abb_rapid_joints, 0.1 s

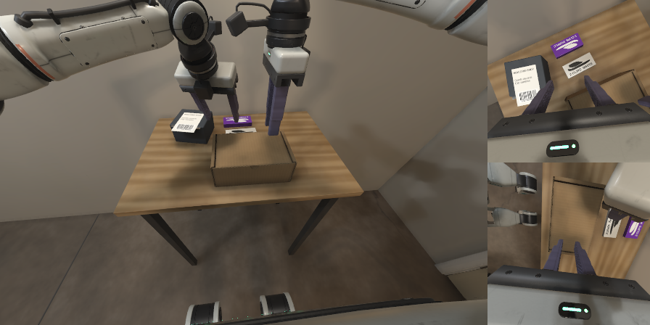R joints 115 25 -95 83 112 -99 -31, 483 -113 156, 0 0 -100, 100 -2 0, 30. L joints 105 15 -90 76 87 -78 45, 600 12 121, 38 -15 -91, -30 -95 3, 79. Torso joints 196. Base. Head -6 47. Camera 150 -8 385, 68 -7 -73, -10 -99 0
T_ROB_R: MoveAbsJ [115.2,25.2,-94.8,82.8,112.0,-98.6,-30.7], vmax, fine, tool0;
T_ROB_R: g_MoveTo 29.7;
T_ROB_L: MoveAbsJ [104.7,15.3,-90.4,76.5,87.3,-78.4,45.4], vmax, fine, tool0;
T_ROB_L: g_MoveTo 78.8;
Set_torso [196.0];
Set_base [0.0,0.0,0.0];
Set_head [-5.9,46.6];

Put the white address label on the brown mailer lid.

T_ROB_R: MoveAbsJ [115.2,24.9,-94.7,81.0,111.8,-99.4,-32.0], vmax, fine, tool0;
T_ROB_L: MoveAbsJ [108.4,22.8,-93.3,91.4,77.6,-76.9,42.6], vmax, fine, tool0;
T_ROB_L: g_MoveTo 38.8;
Set_base [0.2,0.0,0.0];
